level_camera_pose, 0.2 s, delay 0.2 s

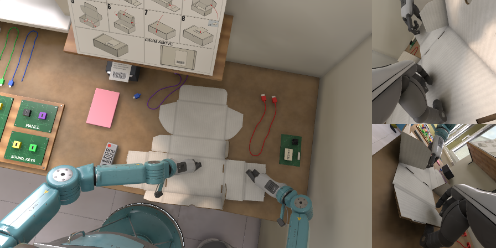R 273 1261 79, -5 95 32, -80 -23 55, 27, tips 16 18 106, 16 77 107, 6 44 75. L -4 1288 128, -3 98 22, -99 0 -14, 24, tips 14 -19 106, 17 -73 105, 6 -44 72. Base. Camera 1286, 0 98 22, 100 0 0
R568815270495595532420477555027t500500500i500500500m500500500 L499822282497598522401500486024t500500500i500500500m500500500 B500500500

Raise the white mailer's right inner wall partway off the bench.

R562808271489592537422469554027 L498824282496597522401500485027t502502501i499498502m500500499
